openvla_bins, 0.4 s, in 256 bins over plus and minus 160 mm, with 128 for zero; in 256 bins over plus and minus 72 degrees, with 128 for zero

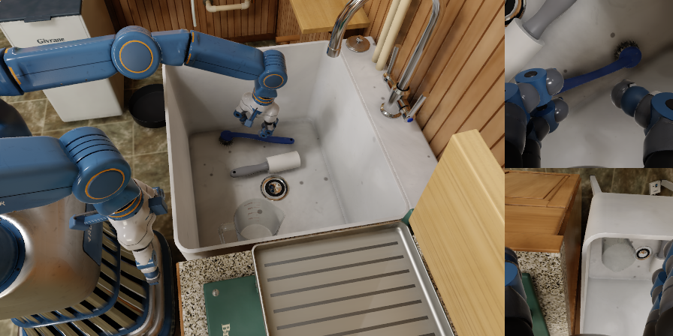R -173 109 632, 9 52 85, -17 -83 53, 115, tips 0 -72 116, 15 70 117, -15 70 117. L 6 -129 1077, -19 48 86, -91 -41 3, 37, tips 0 30 115, 15 -29 116, -15 -29 116. Camera 1009, 1 -53 -85

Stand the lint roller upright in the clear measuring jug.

128 128 128 128 128 128 255 128 128 128 128 128 128 128 128 128 120 184 148 120 164 172 97 128 128 128 128 128 128 128 128 128
